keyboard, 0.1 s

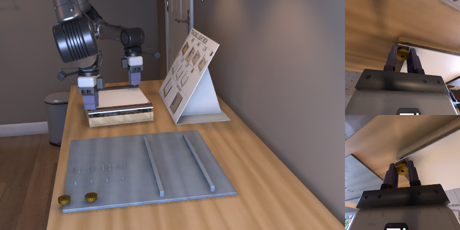R -282 444 1490, 0 100 0, 10 0 100, 26. L -162 444 1804, 0 100 0, 29 0 -96, 27. Base. Camera 521, -1 31 95, 100 3 0

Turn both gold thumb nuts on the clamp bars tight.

R> e11 x26 L> e11 x27
